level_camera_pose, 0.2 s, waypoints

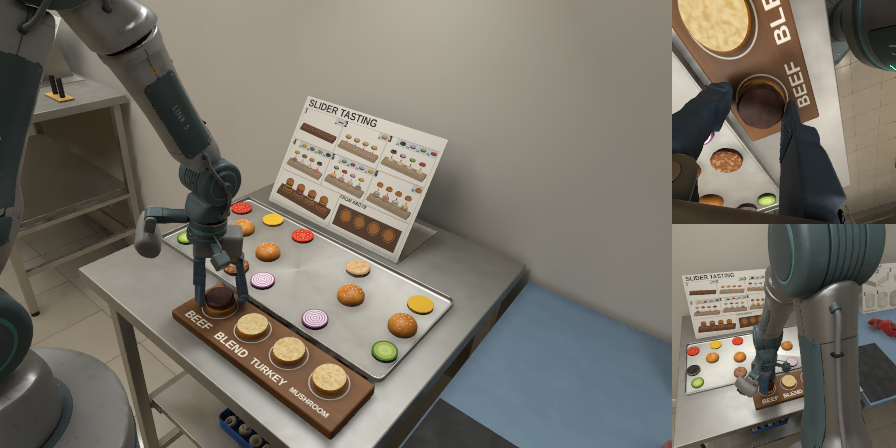R -209 598 689, -11 99 -3, -97 -11 -23, 60. Base. Camera 648, 3 52 85, 100 -6 0
R448649422489599497403489477060 B500500500

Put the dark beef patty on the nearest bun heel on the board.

R447650422489599497403489477064
